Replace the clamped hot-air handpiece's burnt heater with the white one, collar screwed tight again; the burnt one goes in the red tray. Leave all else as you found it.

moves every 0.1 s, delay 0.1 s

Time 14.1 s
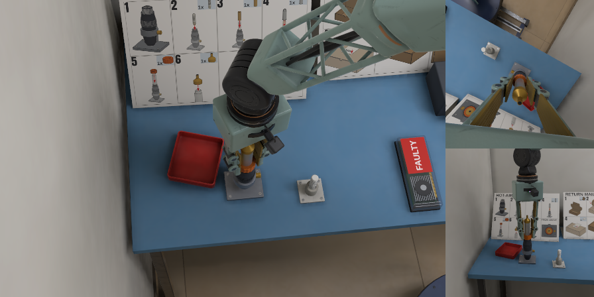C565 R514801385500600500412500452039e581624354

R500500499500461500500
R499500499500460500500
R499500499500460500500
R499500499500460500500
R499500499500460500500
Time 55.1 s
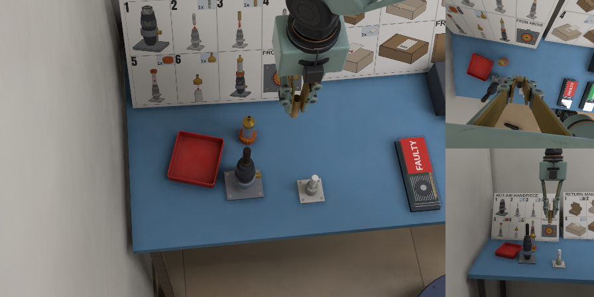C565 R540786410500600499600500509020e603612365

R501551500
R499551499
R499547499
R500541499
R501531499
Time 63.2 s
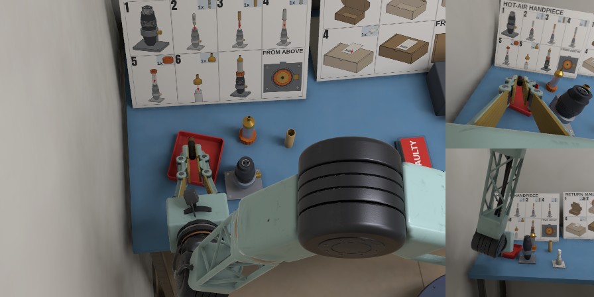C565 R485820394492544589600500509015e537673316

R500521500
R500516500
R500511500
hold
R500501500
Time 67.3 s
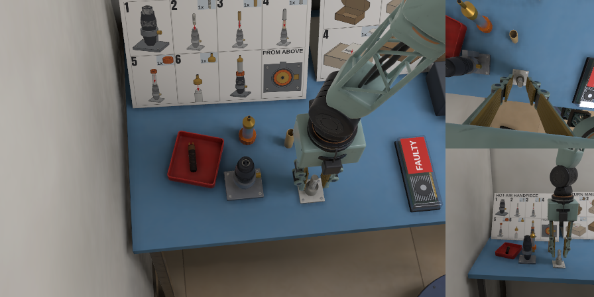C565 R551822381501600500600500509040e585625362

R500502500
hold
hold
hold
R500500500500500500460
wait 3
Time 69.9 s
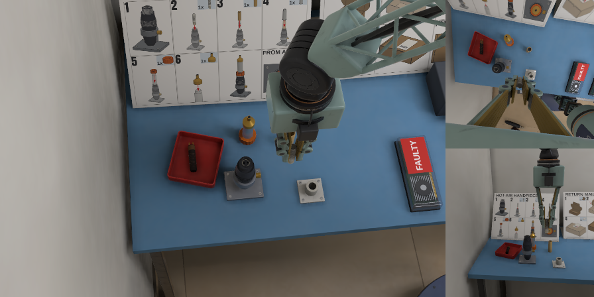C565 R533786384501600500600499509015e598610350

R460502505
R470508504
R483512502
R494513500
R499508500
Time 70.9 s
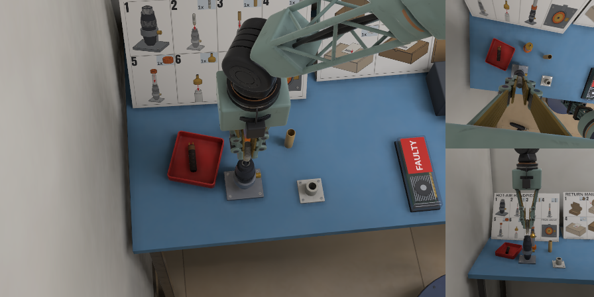C565 R514790386500600500600500509015e587619352

R499505498
R500504499
R500505500
R500505500
R500503500
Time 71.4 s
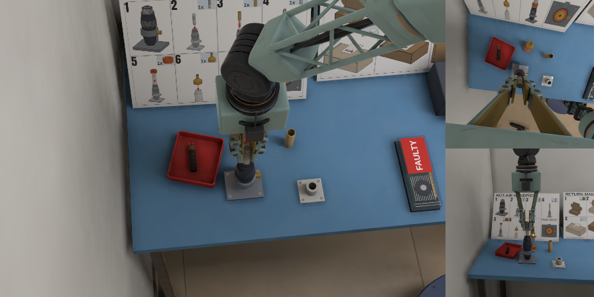C565 R514792385500600500600500509015e585620352

hold
hold
R500503500
R500507500
R500509500
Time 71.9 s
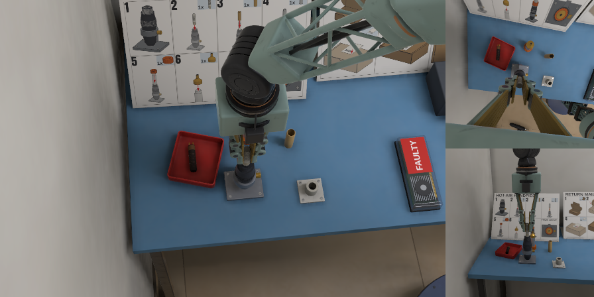C565 R514794385500600500600500509015e585620352

R500508500
R500509501
R500508501
R500505501
R500502500
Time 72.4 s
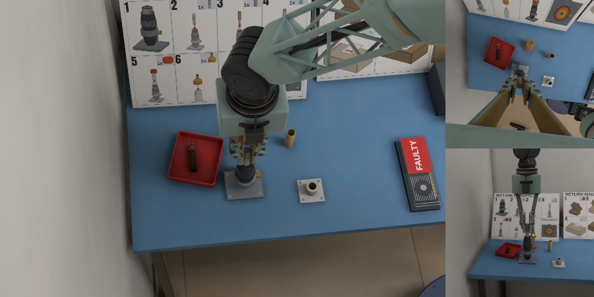C565 R514794385500600499600500509015e584621353

R500499501
R500497501
hold
hold
R500497501501500500525
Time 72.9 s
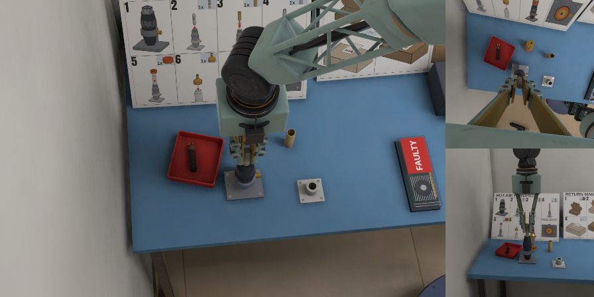C565 R514794385500600500600500509015e584621353

hold
hold
hold
hold
hold
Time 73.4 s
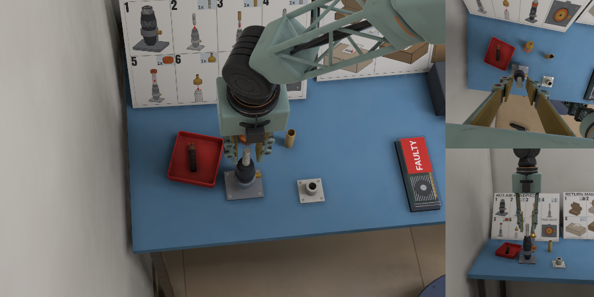C565 R514793385500600500600500509040e585620352

hold
hold
R500493500
R500483500
R502469501
R506464506500500500506
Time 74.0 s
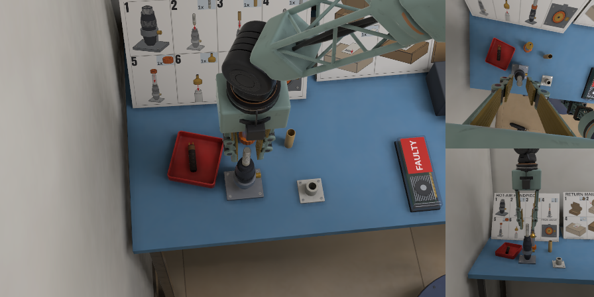C565 R514788385500600500600500509040e586619351

R520476518
R532495530
R538509536
R537513535
R534521532
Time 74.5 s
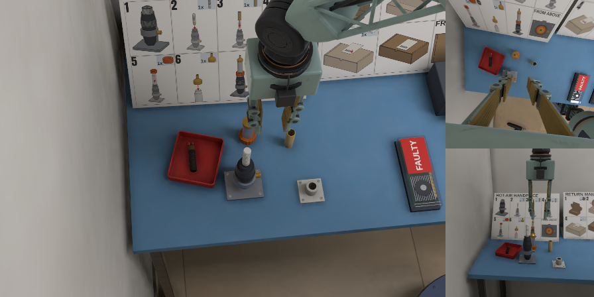C565 R528782399499600500600501509046e598612356

R530531528
R521541520
R513548512
R506546505501500499500
R502539501
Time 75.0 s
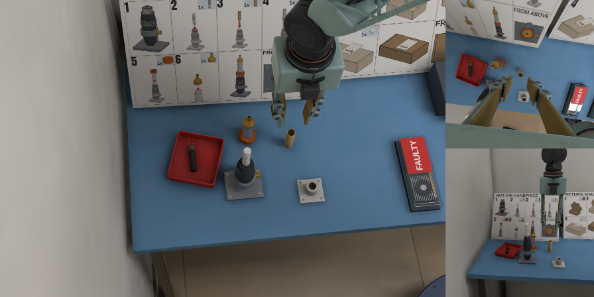C565 R540802410500600499600500509046e596620370

R500527499
R500516499
R500506500
R500502500
hold
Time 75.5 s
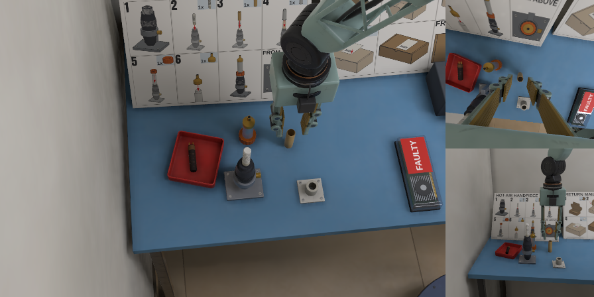C565 R540813410500600500600500509046e590627375

hold
R500506500
R500514500
R500523501
R500526501
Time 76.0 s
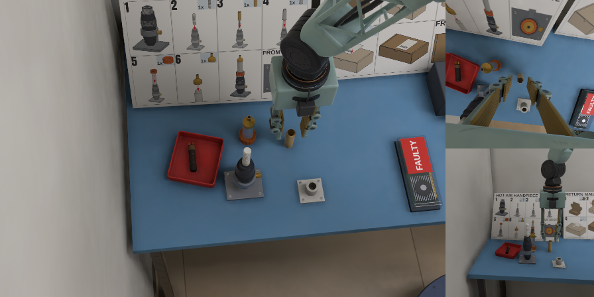C565 R540817410500600500600500509046e588629376

R500521501
R500513500
R501505500
R500502500
hold
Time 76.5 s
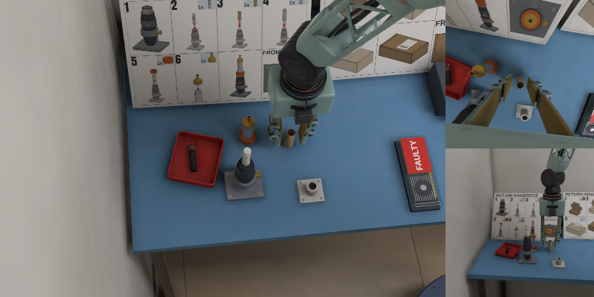C565 R540826411500600500600500509046e584636379

R500500500500500500470
R500500500
hold
hold
hold
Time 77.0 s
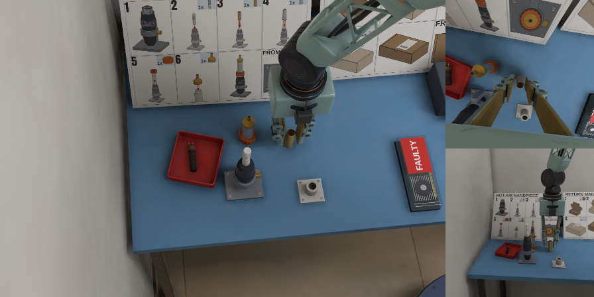C565 R540825411500600500600500509026e584636379

hold
hold
R500500500500500500495
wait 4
R500493500
R500483500
R500468500
R500457500
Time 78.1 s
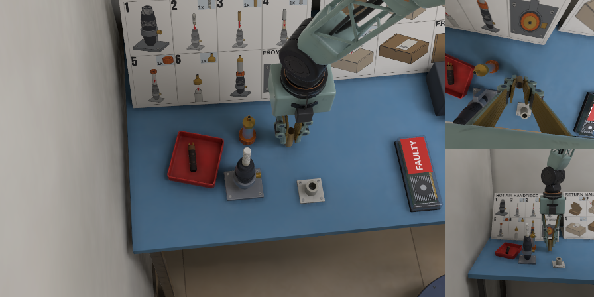C565 R540822411500600500600500509020e585633378

R501449499
R499447499
R497447498
R495447496
R489450490
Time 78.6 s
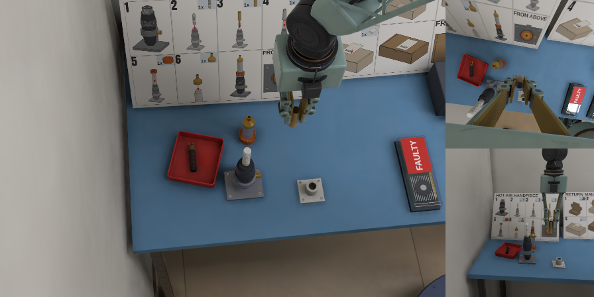C565 R540795410499600500600501509020e599616368

R482455484
R473467475
R466479468
R462487465
R464491466
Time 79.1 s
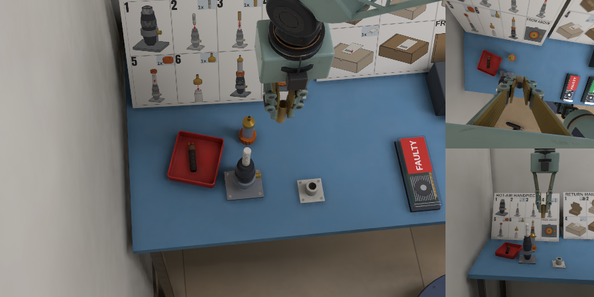C565 R529773399500600501600500509020e603608354

R470497472
R477504479
R486510488
R495512495
R499508500
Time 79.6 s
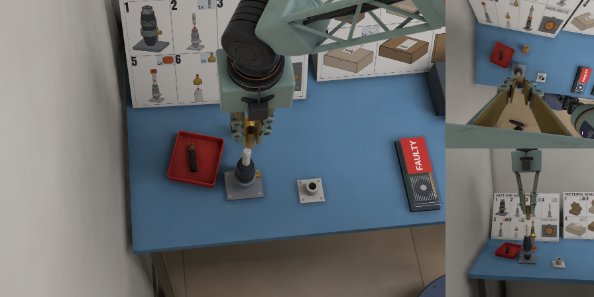C565 R514773386501600501600499509020e594611348

hold
hold
hold
R500502498
R500505497
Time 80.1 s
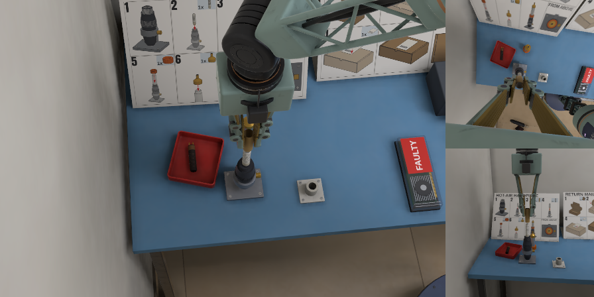C565 R514775386500600500600500509020e594612348

R500507498
R500508499
R500510500
R499513500
R499520500
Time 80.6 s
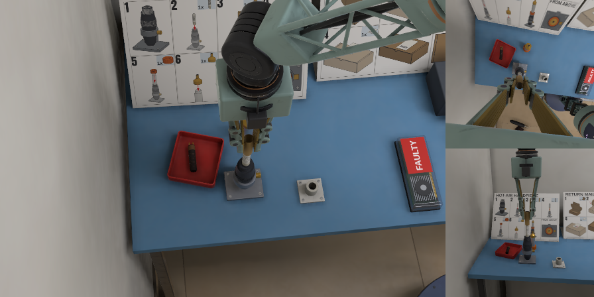C565 R514779385500600500600500509020e592613349

R500525500
R500523500
R500518500
R500513500
R500509500
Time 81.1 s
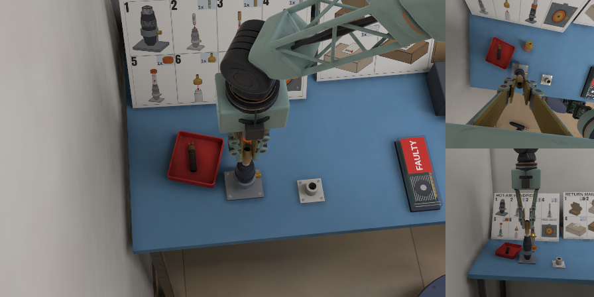C565 R514790385501600500600499509020e586619351

hold
R500501500
hold
hold
R500500500500500500524
hold
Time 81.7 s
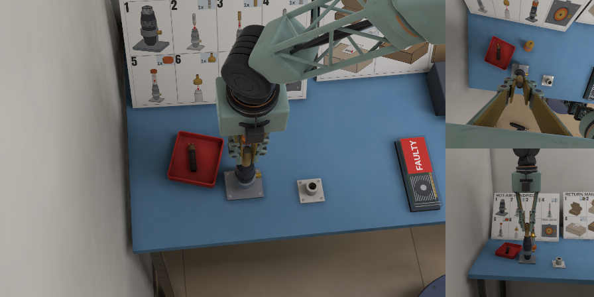C565 R514792385500600500600500509020e585620352

hold
hold
hold
hold
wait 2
R500493500
